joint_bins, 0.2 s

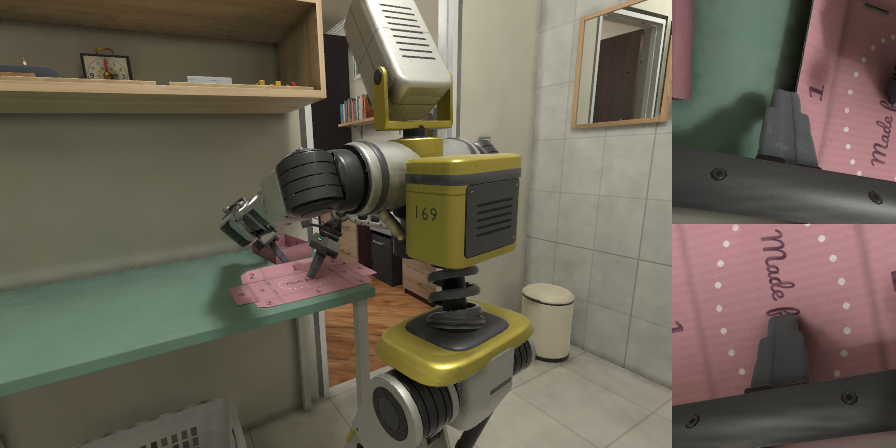R joints 47 22 -58 96 -116 75 -26, 442 19 17, 7 51 -86, 99 -12 1, 0. L joints 67 7 -50 36 -98 89 -75, 571 48 42, -16 -53 -83, -99 12 11, 0. Torso joints 393. Base. Camera -424 482 372, 82 -53 -20, -55 -83 -5

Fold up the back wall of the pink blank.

128 128 128 128 128 128 128 0 131 126 128 122 131 138 132 0 128 128 128 128
